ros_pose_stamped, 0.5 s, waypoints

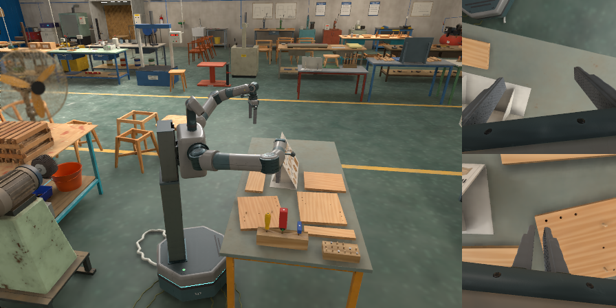R 582 -190 148, 0 0 -100, -50 -87 0, 16. L 562 419 356, 0 0 -100, 0 100 0, 128. Base. Camera -51 -1908 1220, 17 88 -44, 98 -19 -1
right_pose: {position: {x: 0.5816, y: -0.1899, z: 0.1476}, orientation: {x: 0.966, y: -0.259, z: 0.000, w: 0.000}}
right_gripper: {position: 0.0159}
left_pose: {position: {x: 0.5624, y: 0.4192, z: 0.3564}, orientation: {x: 0.000, y: -1.000, z: 0.001, w: 0.002}}
left_gripper: {position: 0.1280}
base: {forward: 0.0000, left: 0.0000, turn_left: 0.000}

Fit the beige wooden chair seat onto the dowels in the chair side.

right_pose: {position: {x: 0.5808, y: -0.1909, z: 0.1482}, orientation: {x: 0.966, y: -0.259, z: 0.001, w: -0.001}}
left_pose: {position: {x: 0.5612, y: 0.4180, z: 0.3576}, orientation: {x: 0.000, y: -1.000, z: 0.000, w: 0.000}}
base: {forward: 0.0362, left: 0.0637, turn_left: -0.045}
